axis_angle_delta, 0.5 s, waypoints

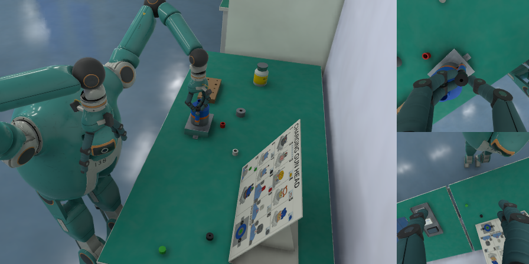R 322 -187 395, 0 0 -100, 0 100 0, 126, tips 0 -75 146, 12 74 147, -12 74 147. L 291 409 150, 0 0 -100, -48 -88 0, 16, tips 0 16 146, 12 -17 147, -12 -17 146. Base. Camera 867 -711 1067, -35 69 -64, 88 47 3

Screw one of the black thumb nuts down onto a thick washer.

right position: 0.0 0.0 0.0; rotation: 0.18 0.95 -0.26 0.3
left position: 0.0 -0.1 -0.9; gripper: 0.2; thumb: 0.0 -1.0 -0.4; index: 0.0 0.9 -0.3; middle: 0.0 0.7 -0.2
base: 0.0 0.0 0.0
